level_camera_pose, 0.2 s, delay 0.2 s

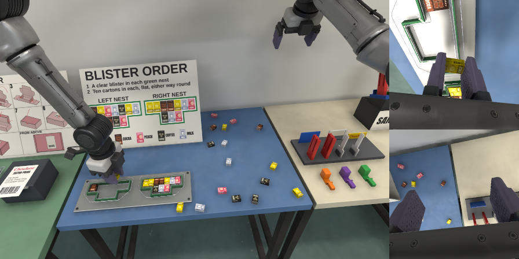R 302 252 743, -2 93 37, 100 0 6, 94. L -277 521 439, 1 100 0, 25 0 97, 25. Base. Camera 576, -4 63 78, 100 6 0
R575563436498593537600500506094 L431630360501600500525500597025 B500500500

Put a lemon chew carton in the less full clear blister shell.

L419632357501600500499500600020
